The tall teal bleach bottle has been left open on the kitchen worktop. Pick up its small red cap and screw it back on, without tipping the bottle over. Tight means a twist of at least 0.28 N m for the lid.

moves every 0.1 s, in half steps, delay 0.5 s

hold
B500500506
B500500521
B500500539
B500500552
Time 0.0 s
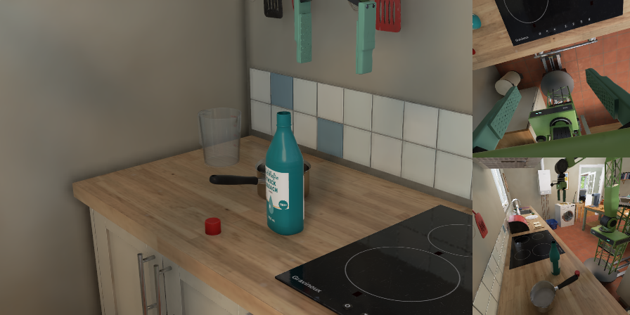C519 R535548474500600500562500421104e440449418

B500500554
B500500546
B500500530
hold
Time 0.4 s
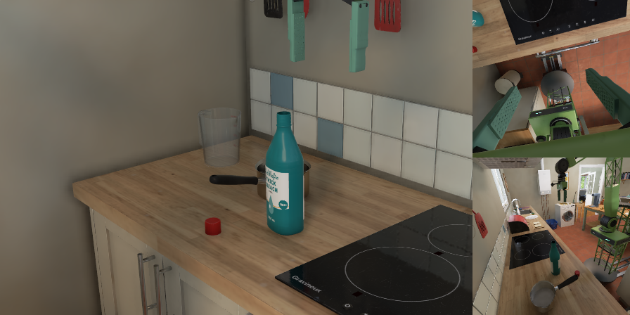C519 R530548482500600500566500425104e439449420

hold
hold
hold
hold
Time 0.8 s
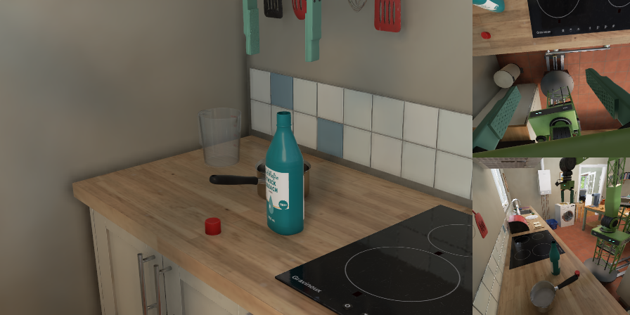C519 R517548498500600500575500434104e435449425

R494512516500496500460
R487524534500490500460
R479538555500488500462
R475548566500486500500
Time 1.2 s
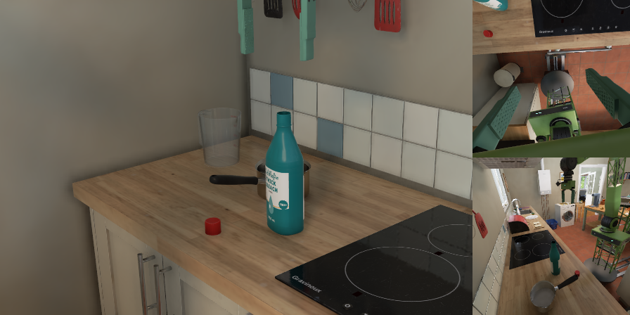C519 R516548499500600500576500435104e434449425

R470558575500484500500
R468562580500484500500
R469566582500484500500
R469568582500486500500
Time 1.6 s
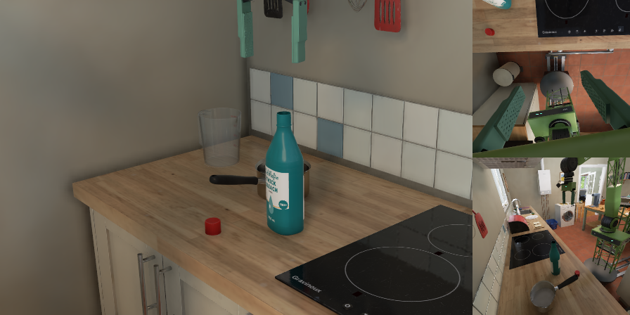C519 R514553505500600500579500439074e436450429

R470568579503486501500
R469570577503484501500
R470572575502484499500
R470574575500484500500
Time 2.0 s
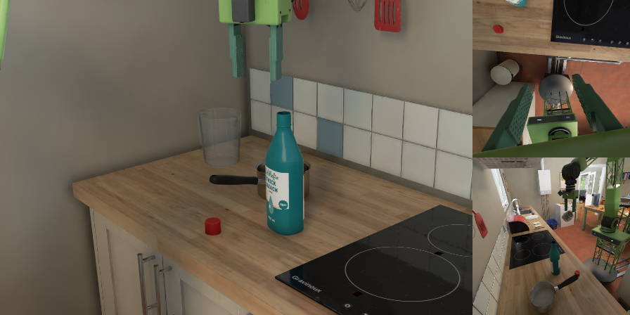C519 R507566522500600499586499449062e441453442

R469574573500484500500
R471576572501486502500
R473578571503486501500
R474580569502484499500
